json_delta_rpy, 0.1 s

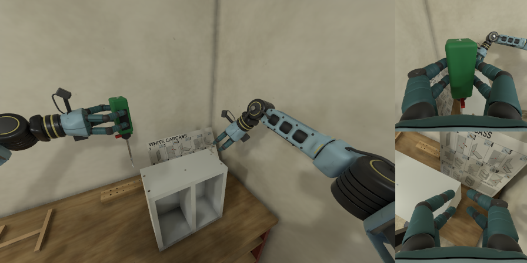R 693 -103 347, 34 51 -79, 83 -56 0, 20, tips 18 -18 131, 19 18 131, -19 18 131, -19 -19 131. L 574 229 518, 55 -83 -4, -83 -55 -2, 35, tips 19 24 129, 19 -27 131, -19 -26 131, -19 25 130. Base. Head -1 27. Camera 147 0 681, 89 -1 -45, -1 -100 0

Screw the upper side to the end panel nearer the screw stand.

{"right": {"grip": 0.17}, "left": {"position": {"x": -3.9, "y": -7.9, "z": 1.5}, "rotation": {"roll": 0.0, "pitch": -0.1, "yaw": -1.1}, "grip": 0.18, "middle": {"middle_x": -1.0, "middle_y": 0.0, "middle_z": 0.0}}}
